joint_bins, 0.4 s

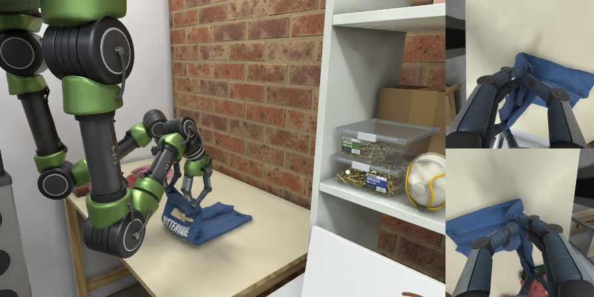R joints -25 -3 127 -19 -97 -151, 414 -98 149, -14 1 -99, -97 20 14, 0, tips 0 -8 144, 12 4 147, -12 3 146. L joints -30 1 123 -21 -98 -150, 420 59 149, -13 2 -99, 98 14 -13, 0, tips 0 9 144, 12 -3 146, -12 -2 146. Torso joints 653. Base. Camera -179 -847 587, 66 70 -27, 72 -69 0

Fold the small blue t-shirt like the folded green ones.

128 128 127 128 128 128 0 128 128 128 128 128 128 128 128 128 128 128 128 128 128 128 0 128 128 128 128 128 128 128 128 128 128 128 128 128
